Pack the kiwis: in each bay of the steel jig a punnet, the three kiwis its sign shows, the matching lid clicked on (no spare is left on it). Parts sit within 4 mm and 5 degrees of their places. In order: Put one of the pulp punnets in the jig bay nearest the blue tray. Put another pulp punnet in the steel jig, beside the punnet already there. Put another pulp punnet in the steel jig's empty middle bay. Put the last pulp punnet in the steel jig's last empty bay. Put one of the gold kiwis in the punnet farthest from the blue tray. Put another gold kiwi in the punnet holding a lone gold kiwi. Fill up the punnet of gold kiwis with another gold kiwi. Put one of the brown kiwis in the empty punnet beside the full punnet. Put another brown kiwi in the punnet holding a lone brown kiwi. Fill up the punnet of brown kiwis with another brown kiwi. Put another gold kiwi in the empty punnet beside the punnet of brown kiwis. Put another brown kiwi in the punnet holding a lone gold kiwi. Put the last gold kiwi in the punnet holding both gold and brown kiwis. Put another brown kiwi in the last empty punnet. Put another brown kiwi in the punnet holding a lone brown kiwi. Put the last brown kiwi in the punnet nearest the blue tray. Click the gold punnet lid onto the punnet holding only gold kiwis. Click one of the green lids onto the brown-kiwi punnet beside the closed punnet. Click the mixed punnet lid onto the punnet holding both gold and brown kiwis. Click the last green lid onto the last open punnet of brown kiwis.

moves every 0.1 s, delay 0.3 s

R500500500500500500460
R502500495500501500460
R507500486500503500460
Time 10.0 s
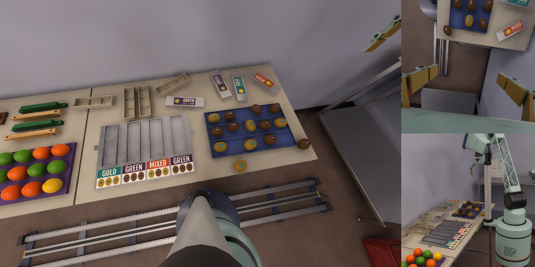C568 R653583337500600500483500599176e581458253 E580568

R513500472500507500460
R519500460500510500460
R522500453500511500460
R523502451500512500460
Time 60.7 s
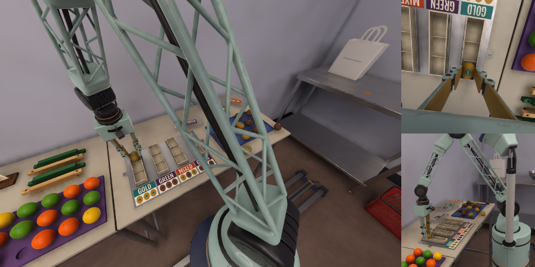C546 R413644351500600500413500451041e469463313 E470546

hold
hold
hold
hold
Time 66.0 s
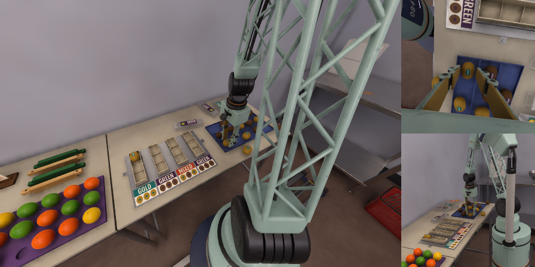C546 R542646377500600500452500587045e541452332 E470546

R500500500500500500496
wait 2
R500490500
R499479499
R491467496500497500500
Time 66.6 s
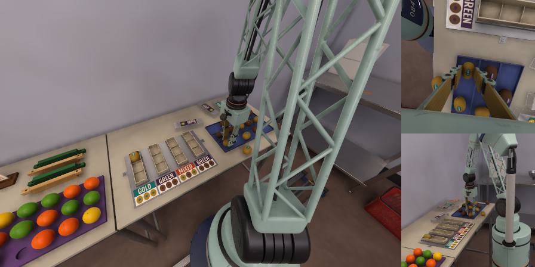C546 R542646377500600500452500587041e541452332 E470546

R481464494500493500500
R467472489500488500500
R456486486500483501500
R450496484499481502500
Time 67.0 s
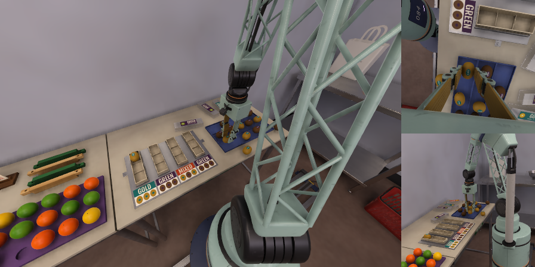C546 R539635376500600500449500586041e540448321 E470546

R450498484498481503500
R450501484498482503500
R451501484498482503500
R451501483499481503500
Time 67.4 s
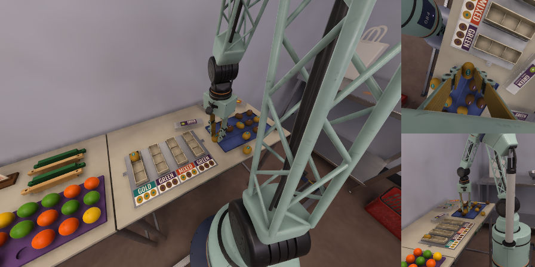C546 R520629370503600501429501571041e532444309 E470546

R451501483498481503500
R450501483498482503500
R450501484498482503500
R451500484498481504500
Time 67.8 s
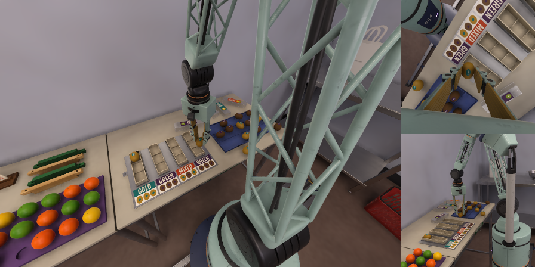C546 R499629363503600502412502548041e523444306 E470546

R451500484498481504500
R450501483498482503500
R449501483498482502500
R450501484498481502500
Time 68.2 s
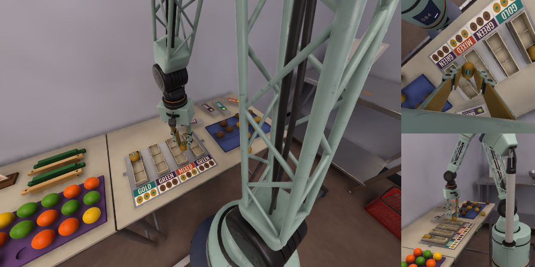C546 R477629356502600501402502522041e514445304 E470546

R450500484498481503500
R450501483498481503500
R451502483498481503500
R451503484498482503500
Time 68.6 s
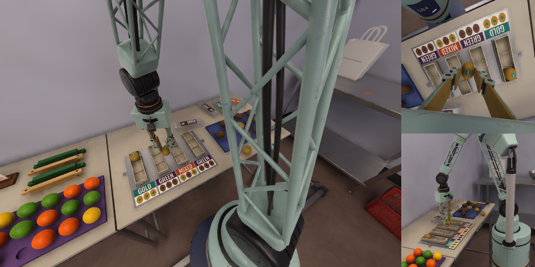C546 R456629349503600501400503494041e503447302 E470546

R452506484499482503500
R455512486499484502500
R463516488499487502500
R477517493499491502500
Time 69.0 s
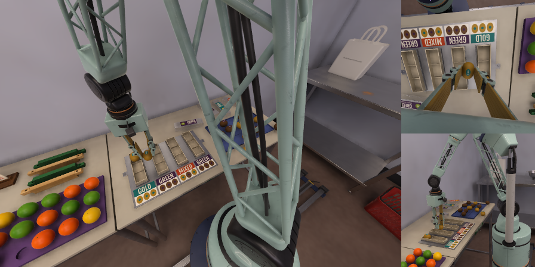C546 R434630342502600501406502467041e492450301 E470546

R491514496
R498509499499499503500
R500505500
hold
